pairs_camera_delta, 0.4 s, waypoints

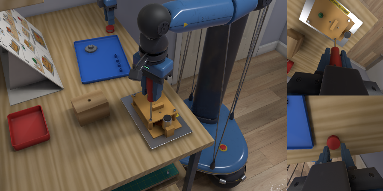R -158 -352 1277, 0 70 72, -45 -64 62, 30. L 22 -9 765, 0 70 71, 77 45 -44, 27. Base. Camera 723, 0 -70 -72

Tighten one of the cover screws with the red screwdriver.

R: position x=+1 y=-1 z=+0 rotation rx=-0.3 ry=-0.5 rz=-0.8 | L: position x=+0 y=-1 z=-1 rotation rx=+0.1 ry=-35.7 rz=-36.6 grip=-26 | base forward=+0 left=+0 turn_left=+0.0
